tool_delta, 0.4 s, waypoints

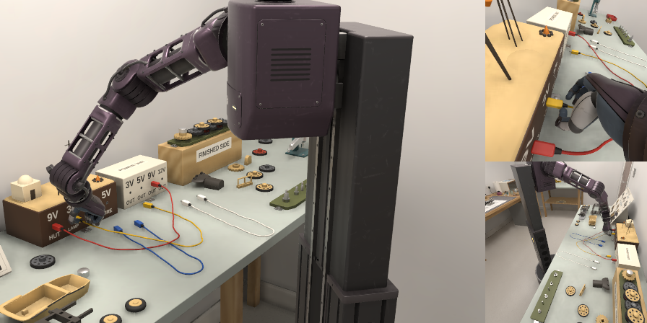R -397 626 1347, -41 89 22, 70 15 69, 11, tips 14 24 90, 14 56 92, 5 38 60, -9 35 52, -18 34 47. Base. Camera 664, 0 32 95, 100 -2 0

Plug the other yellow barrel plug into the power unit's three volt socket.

R508510460499499498499t501500500i500499500m500500501r500500502l500500501 B500500500
